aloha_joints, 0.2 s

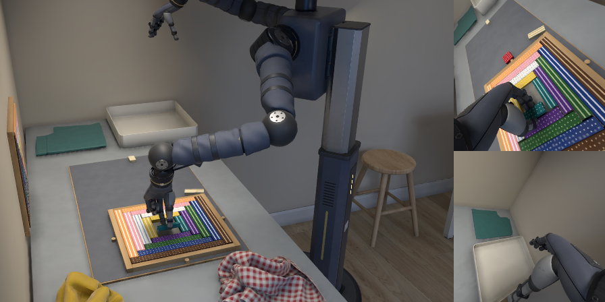R joints 95 12 -71 80 -123 95 -119, 622 4 430, 0 0 -100, 100 0 0, 96, tips 15 -12 123, 21 106 124, 4 106 125, -13 107 122, -28 104 102. L joints -50 50 45 88 80 -74 -74, 188 627 50, -28 25 -93, -70 60 37, 21, tips 14 -27 125, 23 -64 125, 6 -63 126, -10 -41 62, -21 -40 57. Torso joints 781. Base. Camera -516 1609 804, 43 -81 -40, -88 -47 1
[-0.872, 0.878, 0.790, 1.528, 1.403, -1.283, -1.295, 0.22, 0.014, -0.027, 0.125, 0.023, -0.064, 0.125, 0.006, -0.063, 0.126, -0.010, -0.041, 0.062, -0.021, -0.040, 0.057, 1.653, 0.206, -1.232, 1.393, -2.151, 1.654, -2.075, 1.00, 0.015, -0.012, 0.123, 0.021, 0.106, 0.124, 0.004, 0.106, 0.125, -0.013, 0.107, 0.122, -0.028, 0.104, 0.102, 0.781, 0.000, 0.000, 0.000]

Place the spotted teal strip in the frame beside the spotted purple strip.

[-0.851, 0.883, 0.755, 1.510, 1.401, -1.269, -1.319, 0.06, 0.014, -0.030, 0.124, 0.023, -0.062, 0.125, 0.006, -0.062, 0.125, -0.010, -0.041, 0.062, -0.021, -0.040, 0.056, 1.653, 0.206, -1.232, 1.393, -2.151, 1.654, -2.075, 1.00, 0.015, -0.012, 0.123, 0.021, 0.106, 0.124, 0.004, 0.106, 0.125, -0.013, 0.107, 0.122, -0.028, 0.104, 0.102, 0.781, 0.000, 0.000, -0.001]
